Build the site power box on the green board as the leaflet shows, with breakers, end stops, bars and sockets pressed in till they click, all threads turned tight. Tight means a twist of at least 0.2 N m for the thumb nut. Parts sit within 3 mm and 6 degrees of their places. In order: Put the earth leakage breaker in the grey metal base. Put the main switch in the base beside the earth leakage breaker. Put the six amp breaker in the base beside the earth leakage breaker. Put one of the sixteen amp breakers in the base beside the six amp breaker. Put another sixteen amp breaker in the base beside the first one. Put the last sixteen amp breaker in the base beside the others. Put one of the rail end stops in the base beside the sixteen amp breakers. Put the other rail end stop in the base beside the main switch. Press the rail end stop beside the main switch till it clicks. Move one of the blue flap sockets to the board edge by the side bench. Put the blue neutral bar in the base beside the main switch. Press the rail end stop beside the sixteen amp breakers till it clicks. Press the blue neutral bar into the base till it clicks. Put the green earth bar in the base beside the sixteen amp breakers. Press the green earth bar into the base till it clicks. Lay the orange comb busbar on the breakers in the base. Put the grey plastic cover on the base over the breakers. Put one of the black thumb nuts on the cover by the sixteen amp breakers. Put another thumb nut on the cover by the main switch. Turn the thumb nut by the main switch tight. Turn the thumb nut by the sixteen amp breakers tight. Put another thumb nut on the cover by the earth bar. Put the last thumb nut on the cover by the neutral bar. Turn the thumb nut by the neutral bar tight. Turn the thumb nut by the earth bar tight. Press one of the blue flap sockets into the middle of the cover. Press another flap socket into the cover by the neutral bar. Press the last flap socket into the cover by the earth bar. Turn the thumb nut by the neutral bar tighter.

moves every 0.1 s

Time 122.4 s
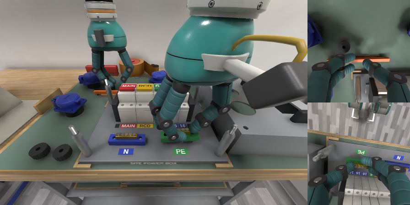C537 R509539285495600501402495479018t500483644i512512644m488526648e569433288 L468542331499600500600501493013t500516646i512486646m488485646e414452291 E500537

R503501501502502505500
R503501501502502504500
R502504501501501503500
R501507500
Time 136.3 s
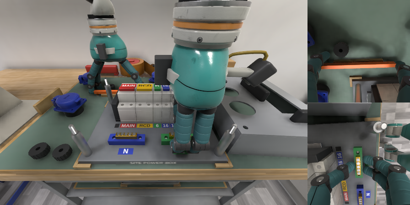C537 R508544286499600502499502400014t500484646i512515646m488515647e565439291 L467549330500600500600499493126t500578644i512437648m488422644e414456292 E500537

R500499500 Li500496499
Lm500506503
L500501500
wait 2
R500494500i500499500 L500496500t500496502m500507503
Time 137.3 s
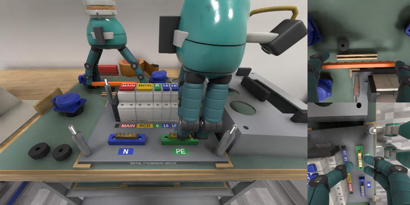C537 R509534287499600502494502400019t500481646i512518646m488517647e570432287 L469539330500600500600500493126t500577644i512437648m488422645e413450290 E500537

R526473515499527500500e530482483 L533468483t500490504i500503500
R535485520499535500500e533491485 L544481478m500514505
R539493523500540500500e533495485 L548489477
R541498523500542500500e529500486 L540501479
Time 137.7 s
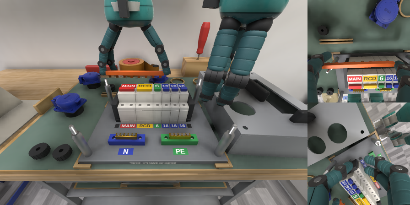C537 R523526295499600501446501416020t500480646i512518646m488518647e584427280 L486529321500600500600500493126t500577645i512440648m488422645e423444292 E500537

R541499524500543500500e528499485 L529506486
R540500523499543500500e525501486 L516511492
R539501523499541500500e522502487 L506512497
R538501522500539499500 L501507500
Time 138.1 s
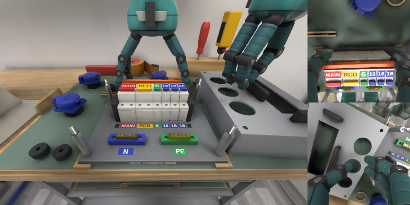C537 R541526306499600500406499466021t500480646i512518646m488518647e596427274 L495533317500600500600500493126t500577645i512440648m488422645e430446293 E500537

R534502519500534499500
R524505513500525500500
R514508508500515500500
R506506504500507499500
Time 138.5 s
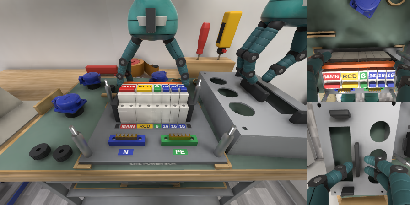C537 R552528312499600500400499505021t500480646i512518646m488518647e601430271 L495534317500600500600500493126t500577645i512440648m488422645e430447293 E500537

hold
R500500500501500500500
hold
R500500500
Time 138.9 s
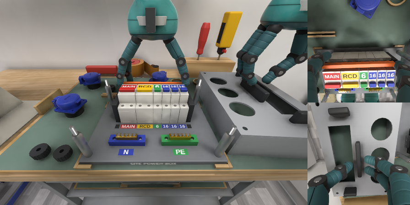C537 R553528312500600501400500507021t500480646i512518646m488518647e601430271 L495534317500600500600500493126t500577645i512440648m488422645e430447293 E500537

Lt500491503m500515505
L500501500
L501501499
L501501498500500499500
L501501498
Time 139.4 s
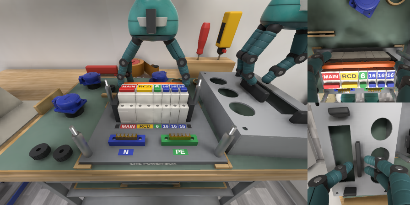C537 R553528312500600501400500507021t500480646i512518646m488518647e601430271 L495535316501600500600499493126t500577644i512440648m488423645e430447293 E500537

L500502499
L500503500
L500504500
L500503500
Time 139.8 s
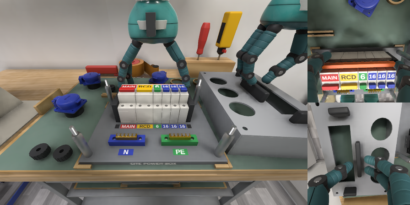C537 R553528312500600501400500507021t500480646i512518646m488518647e601430271 L495536316501600500600499493126t500577644i512440648m488423645e430448293 E500537

L500502500
hold
hold
R500504499500499500500 Lt500494502m500511504
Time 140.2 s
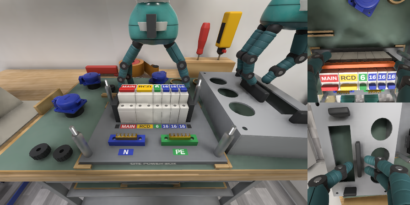C537 R553528312500600501400500507021t500480646i512518646m488518647e601430271 L495536316501600500600499493126t500577644i512440648m488422645e431448293 E500537

R500508498t500504500i500496500m500496500 Lt500498501m500504502
R500510499t500504499i500498500m500498500e497502504 Lt500501500i500499500m500499500
R499509500499500501500t500510496i500494498m500493498e497502504 Lt500502499i500497500m500498498
R499505500t500503499i500499500m500498500 Lt500503498i500496500m500497498
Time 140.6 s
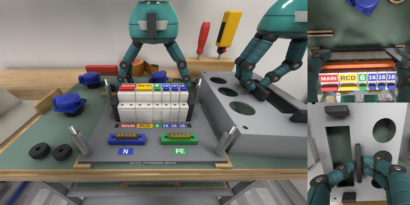C537 R553532312499600500400499506013t500485645i512515646m488515646e600431273 L495536316501600500600499493126t500579644i512439648m488421644e430447294 E500537

Rt500507497i500494498m500494498 Lt500504497i500495500m500496497
R500500500t500512495i500491497m500491497 Lt500506496i500484495m500492494
Rt500513494i500490496m500491496 Lt500503499i500484495m500492495
Rt500513494i500491497m500490496 Lt500501500i500486495m500495497
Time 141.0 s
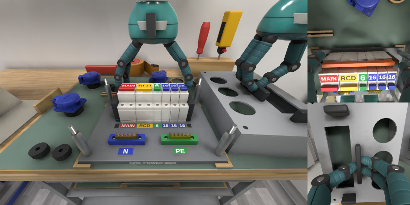C537 R553532312499600500400499506005t500488643i512511645m488511645e600431273 L495536316501600500600499493126t500584640i512426645m488415639e430448293 E500537

Rt500514493i500491496e503505500 Lt500499501m500501501
R500500500t500515493i500490496m500489495 Lm500506504
R500501500e503505500 Lt500499500
Re503504500
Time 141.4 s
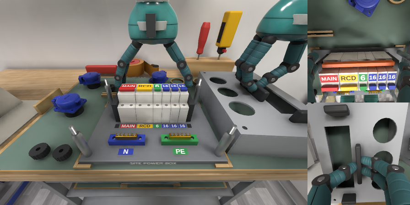C537 R553533312499600500400499506004t500489643i512511645m488511645e601433273 L495536316501600500600499493126t500583641i512420643m488417641e430448293 E500537

Rm500489496
hold
L500499500
L500499500
L500494500
